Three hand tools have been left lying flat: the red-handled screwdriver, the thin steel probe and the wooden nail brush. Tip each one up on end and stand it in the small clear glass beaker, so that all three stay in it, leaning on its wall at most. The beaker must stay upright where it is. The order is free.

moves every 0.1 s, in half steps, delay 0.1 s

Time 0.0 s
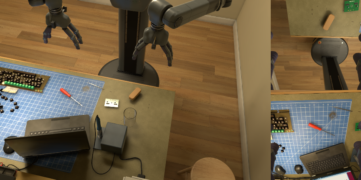C553 R421715488500600500598500480151t522413676i522587676m478587676r478413676e367664578 L536707456500600500402500521151t522588676i522412676m478412676r478588676e619658519

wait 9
R498500504 L498504501t500499500i500501500m500501500r500499500
R491500522 L492522499500504500500t500491500i500509500m500509500r500491500
R483500545 L483544497500508500500t500488500i500512500m500512500r500488500
R473498567 L475566496500512500500t500489500i500511500m500511500r500489500
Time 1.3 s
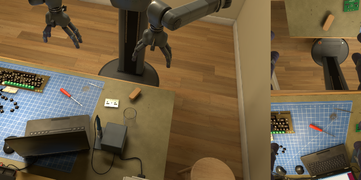C553 R419715491500600500598500480151t522413676i522587676m478587676r478413676e367665580 L535711455500600500403500523145t522582676i522418676m478418676r478582676e619658519

R466498582 L469580495500514500500t500492500i500511500m500511500r500489500
R469500575 L468590497500514500500t500495500i500511500m500511500r500489500
R475500561 L466594495498516501500t500495500i500511500m500511500r500489500e481522481
R483500545 L468594494498516501500t500494500i500511500m500511500r500489500e479520481
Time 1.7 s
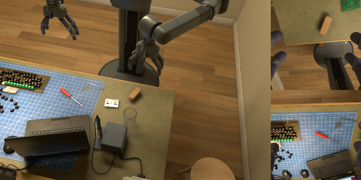C553 R413715508500600499598500479151t522413676i522587676m478587676r478413676e362669597 L528729455500600501406500533120t522571676i522432676m478432676r478568676e616663515

R490498530 L467592492498516501500t500493500i500511500m500511500r500489500e475524479
R493500515 L465594493498516501500t500492500i500511500m500511500r500489500e471528477
L466594495498516501500t500492500i500511500m500511500r500489500
L466594495498516501500t500491500i500512499m500512499r500488499
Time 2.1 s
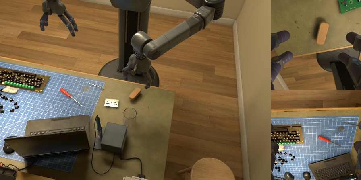C553 R411715513500600499598500480151t522413676i522587676m478587676r478413676e361671605 L520750453500600501411500545098t522563676i522445676m478445676r478555676e609669510

L468592494498516501500t500491500i500512493m500512493r500488493
L471588494498514501500t500491500i500512487m500512487r500488487
L474584495498512501500t500491500i500506492m500506492r500494492
L480574497498510501500t500489494i500504492m500504492r500496492
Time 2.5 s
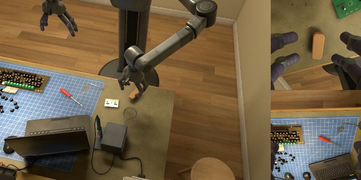C553 R411715513500600500598500480151t522413676i522587676m478587676r478413676e361671604 L513771452500600500416500555071t522551676i522461667m478461667r478539667e602676505

L489562498498506501500t500488488i500503493m500503493r500497493
L494546499t500489486i500502496m500502496r500498496e486514495
R501498502 L497532500t500491498i500508497m500508497r500492497
L500516500t500502502i500500499m500500499r500500499
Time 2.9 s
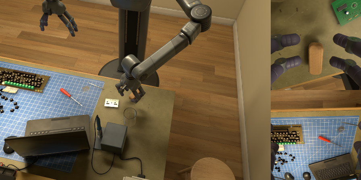C553 R411715513500600500598500480151t522413676i522587676m478587676r478413676e361670604 L510784452500600500419500558053t522537664i522465660m478465660r478536660e597682503

Lt500500497
L500498500t500496494i500503498m500503498r500497498
Lt500488494i500515494m500515494r500485494
L500502500t500500497i500498500m500498500r500501500
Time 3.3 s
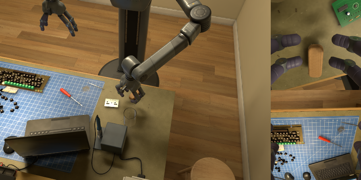C553 R411715513500600500598500479151t522413676i522587676m478587676r478413676e361670604 L510785452500600500418500558047t522533662i522468659m478468659r478532659e596683503

L501516502t500504498i500494501m500494501r500506501
L501534502
L501542502
L500540500500502500500
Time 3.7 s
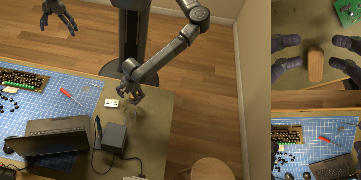C553 R411715513500600500598500479151t522413676i522587676m478587676r478413676e361670604 L511790452500600500418500558050t522535659i522466658m478466658r478534658e595685503

L500530500
L500522500
hold
L501502502
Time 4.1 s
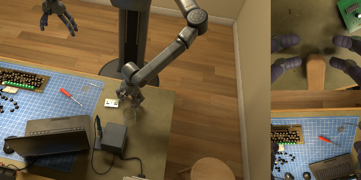C553 R411715513500600500598500479151t522413676i522587676m478587676r478413676e361670604 L510796452500600500419500559051t522535659i522465658m478465658r478535658e594688502

Lt500495497i500504498m500504498r500496498
R500500500 L500500500t500487497i500512498m500512498r500488498
hold
Lt500493499i500509499m500509499r500490499
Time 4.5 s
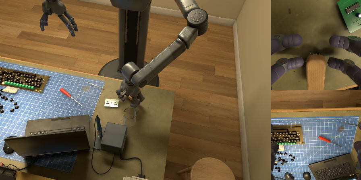C553 R411715513500600500598500479151t522413676i522587676m478587676r478413676e361670604 L511796452500600500419500559036t522527657i522471657m478471657r478529657e594688502

Lt500493499i500512499r500495499
Li500506500m500501499r500500499
Lt500492500i500506500
Lt500504500i500501499m500504498r500496498
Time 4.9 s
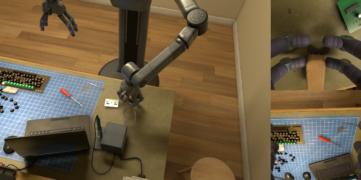C553 R411715513500600500598500479151t522413676i522587676m478587676r478413676e361670604 L510796452500600500419500559017t522518656i522482656m478474657r478526657e594688502

Lt500502498i500507496m500511495r500488495
Lt500498495i500513491m500518491r500481491
Lt500491493i500517489m500522488r500477488
Lt500492496i500512493
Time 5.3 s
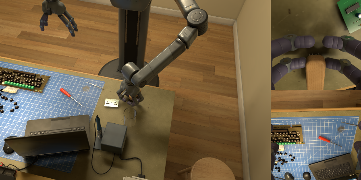C553 R411715513500600500598500479151t522413676i522587676m478587676r478413676e361670604 L510796452500600500419500559007t522517653i522491651m478475656r478524656e594688502

Li500506498
Lt500500501i500500502m500520491r500481491
Lt500503502i500496503m500514494r500486494
Lt500507503i500491505m500508497r500492497
hold
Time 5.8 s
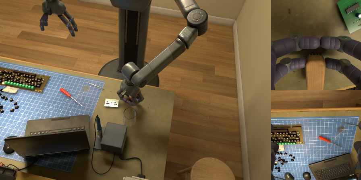C553 R411715513500600500598500479151t522413676i522587676m478587676r478413676e361670604 L510796452500600500419500559000t522515652i522495650m478475656r478524656e594688502

Lt500499499i500501499m500516493r500484493
Lt500492495i500511493m500522488r500478488
Lt500492496i500511493m500522489
Li500506496
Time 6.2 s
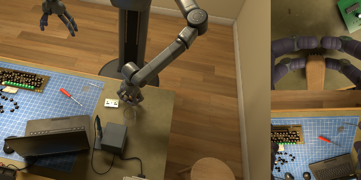C553 R411715513500600500598500479151t522413676i522587676m478587676r478413676e361670604 L510796452500600500419500559000t522514650i522496648m478475655r478524656e594688502

Lt500500501i500501500m500520491r500481491
Lt500503502i500496502m500514494r500486494
Lt500507504i500491505m500508497r500492497
hold
Lt500499500i500501500m500516493r500484493
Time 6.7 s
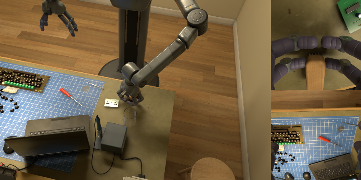C553 R411715513500600500598500479151t522413676i522587676m478587676r478413676e361670604 L510796452500600500419500559007t522518653i522492651m478475656r478525656e594688502

Lt500492495i500511493m500522488r500478488
Li500511493m500522489
Lt500496497i500507496r500478489
Lt500500501i500501500m500520491r500481491
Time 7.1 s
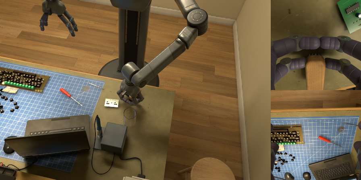C553 R411715513500600500598500479151t522413676i522587676m478587676r478413676e361670604 L510796452500600500419500559000t522513650i522497648m478475655r478524655e594688502

Lt500503502i500496502m500514494r500486494
Lt500507503i500491505m500508497r500492497
Lt500509504i500487506m500504499r500496499
Lt500502501i500496502m500511496r500489496
Lt500494497i500508495m500519491r500481491
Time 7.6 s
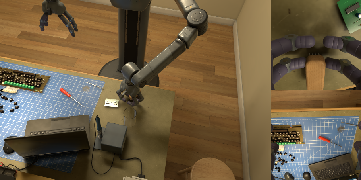C553 R411715513500600500598500479151t522413676i522587676m478587676r478413676e361670604 L510796452500600500419500559014t522521654i522488653m478474656r478525656e594688502

Lt500490494i500514491m500523488r500478488
Lt500493496i500511493
Lt500497499i500505498m500522489
Lt500500501i500501501m500520491r500481491
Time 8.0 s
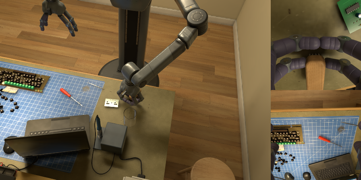C553 R411715513500600500598500479151t522413676i522587676m478587676r478413676e361670604 L510796452500600500419500559000t522513650i522497648m478475656r478524656e594688502

Lt500503502i500496503m500514494r500486494
Lt500507503i500491505m500508497r500492497
Lt500506503
Lt500499500i500501499m500516493r500484493
Lt500492496i500511493m500522489r500478489
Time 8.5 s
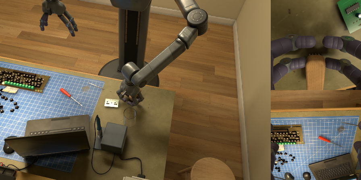C553 R411715513500600500598500479151t522413676i522587676m478587676r478413676e361670604 L510796452500600500419500559011t522519654i522489653m478475656r478525656e594688502

Li500511493
Li500506496m500522489
Lt500499500i500501500m500520490r500481490
Lt500503502i500496503m500514494r500486494
Lt500507503i500491505m500508497r500492497
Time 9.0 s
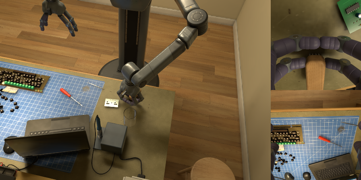C553 R411715513500600500598500479151t522413676i522587676m478587676r478413676e361670604 L510796452500600500419500559000t522513651i522497648m478475656r478524656e594688502

Lt500509504i500488506m500504499r500496499
Lt500502501i500497501m500511495r500489495
Lt500494497i500508495m500519491r500481491
Lt500490494i500514491m500523488r500478488
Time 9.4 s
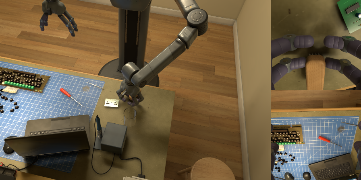C553 R411715513500600500598500479151t522413676i522587676m478587676r478413676e361670604 L510796452500600500419500559012t522520654i522488653m478475656r478525656e594688502

Lt500493496i500510494
Lt500497499i500504498m500522489
Lt500500501i500500501m500519491r500481491
Lt500504502i500495503m500513494r500486494
Lt500507503i500491505m500508497r500492497
L500490500t500508503i500489505m500505498r500495498
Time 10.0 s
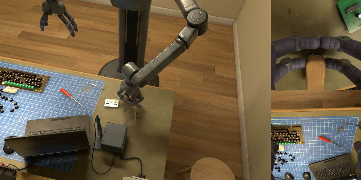C553 R411715513500600500598500479151t522413676i522587676m478587676r478413676e361670604 L510796452500600500419500559000t522514651i522496649m478475656r478524656e594688502

L500464500t500501500i500499500m500514494r500487494
L498436497498502504500t500493496i500510493m500521489r500479489
L494412489495506516500t500490495i500513492m500522488r500478488
L494410485490510527500t500494497i500509495m500522489
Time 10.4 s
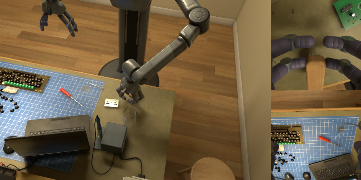C553 R411715513500600500598500479151t522413676i522587676m478587676r478413676e361670604 L510789451499600499419500559007t522518652i522491651m478475656r478525656e596685503

L491428477486512538500i500503499r500478489
L490452473483512545500t500501501i500499502m500518492r500482492
L490460470482510546500t500504503i500494504m500512495r500488495e569516546
L492460469479506545500t500508504i500490506m500506498r500493498e560516545
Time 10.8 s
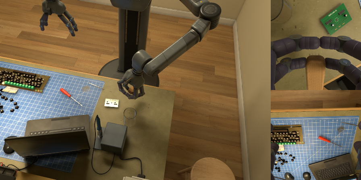C553 R411715513500600500598500479151t522413676i522587676m478587676r478413676e361670605 L507773446472595490427485566000t522513651i522497648m478476655r478524655e611684510

L493462468473502545500t500504502i500494503m500510496r500490496
L497460465469500543500t500497498i500504497m500518491r500482491
L501462464467498539500t500491495i500511492m500522488r500478488
L501460462463492537500t500493496i500510494m500522489
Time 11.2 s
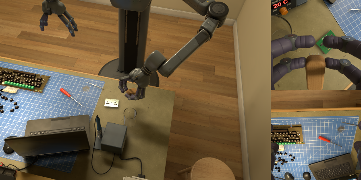C553 R411715513500600500598500479151t522413676i522587676m478587676r478413676e361671604 L504763439443578474435476572009t522518653i522490652m478475656r478525656e623688520

L503460460461488534500
L505464464461488529500t500501501i500500501m500518492r500482492
L505474474470488520500t500505503i500495504m500512495r500488495
L506482481476488515500t500508504i500489506m500506498r500494498
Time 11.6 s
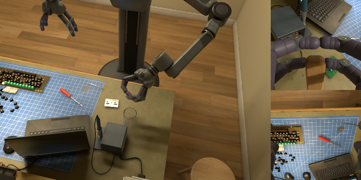C553 R411715513500600500598500479151t522413676i522587676m478587676r478413676e361671604 L505753429429552452436481574000t522513651i522497648m478475655r478524655e630694528

L503484483480490513500t500507503i500489505m500505498r500495498
L504486485481492511500t500499499i500500499m500513494r500487494
L506480481478488511500t500492496i500511493m500521490r500479490
L511476474471482511500t500491495i500514492m500522489r500478489
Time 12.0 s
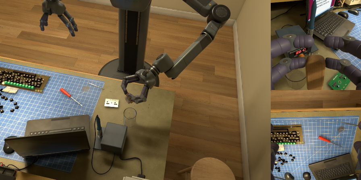C553 R411715513500600500598500480151t522413676i522587676m478587676r478413676e361671604 L506748425429536440432487572014t522520654i522487653m478475656r478525656e631700532

L511472472465478513500t500494497i500509495
L513488473467478512500t500498499i500503499
L512498476472482509500t500501502i500498502m500517493r500483493
L507516485481488504500t500505503i500493504m500511496r500489496
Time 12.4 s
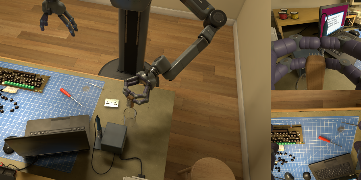C553 R411715513500600500598500479151t522413676i522587676m478587676r478413676e361671604 L509743418437514424422496563000t522513651i522497648m478475655r478524655e629710535

L502526493t500508504i500488506m500505499r500495499
L500518500t500506502i500492504m500507497r500493497e494516502
L501506502498500501500t500498498i500503498m500515493r500485493
Lt500491495i500513492m500522488r500478488
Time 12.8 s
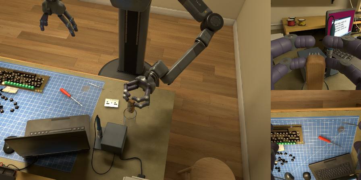C553 R411715513500600500598500479151t522413676i522587676m478587676r478413676e361671604 L510746416441506419419500559013t522520654i522488653m478475656r478525656e627715535

Lr500478488
Li500507496
Li500503499
Lt500502502i500498502m500516493r500484493
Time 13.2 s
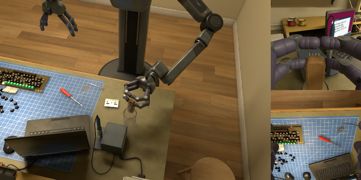C553 R411715513500600500598500479151t522413676i522587676m478587676r478413676e361671604 L510746416441505419419500559000t522513650i522497648m478475655r478524655e627715536

Lt500506503i500493504m500511496r500489496
Lt500509504i500488506m500505499r500495499
Lt500504502i500494503m500509497r500491496
L500500500t500496498i500505497m500517492r500483492
Lt500490495i500513492m500522488r500477488
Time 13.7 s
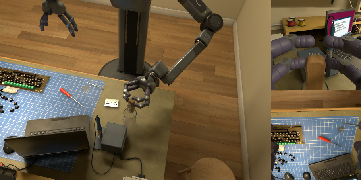C553 R411715513500600500598500479151t522413676i522587676m478587676r478413676e361671604 L510746416441505419419500559013t522520654i522488653m478475656r478525656e627715536

Lr500478488
Lt500496498i500506497m500522489r500478489
Lt500499500i500501500m500520490r500480490
Lt500503502i500497503m500515494r500486494
Lt500507503i500492505m500509497r500491497
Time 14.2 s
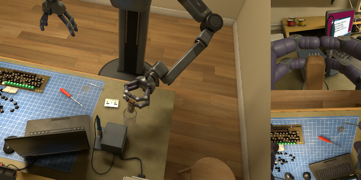C553 R411715513500600500598500479151t522413676i522587676m478587676r478413676e361671604 L510746416441505419419500559000t522513651i522497649m478475655r478524656e627715536

L500508500t500509504i500488506m500504499r500496499
L500518503t500502501i500497501m500512495r500488495
L501532504t500494496i500508494m500520490r500480490
L501544502t500490494i500513491m500523488r500478488
